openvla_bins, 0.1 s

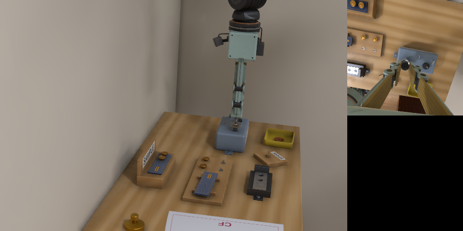R 192 -23 1627, -5 94 34, 16 -33 93, 24. Camera 1507, 5 -94 -34

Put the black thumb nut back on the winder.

128 129 128 126 158 139 21
